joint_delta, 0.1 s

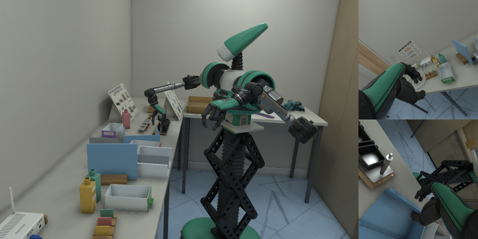R joints 17 74 -26 100 93 -98 -154, 337 -393 118, 28 14 -95, -94 23 -24, 36, tips 15 21 124, 24 72 125, 6 72 125, -10 40 66, -21 39 59. L joints -33 55 63 131 76 -69 4, 379 427 373, 34 -2 -94, -94 9 -34, 26, tips 15 -26 125, 23 -67 125, 7 -67 125, -10 -41 66, -22 -39 59. Torso joints 386. Base. Camera 901 1382 719, -36 -89 -29, -93 36 4

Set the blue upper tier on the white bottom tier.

R493490492490486511490500t500500500i500500500m500500500r500500500l500500500 L500500500500500500500501t500500500i500501500m500500500r500500500l500500500
